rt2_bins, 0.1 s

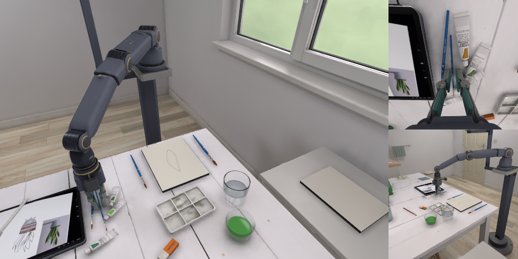R 607 -360 22, 7 0 -100, -5 100 0, 11. Camera 1123 -309 600, -72 38 -57, 46 89 1

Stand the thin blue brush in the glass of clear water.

0 128 128 126 128 128 128 226
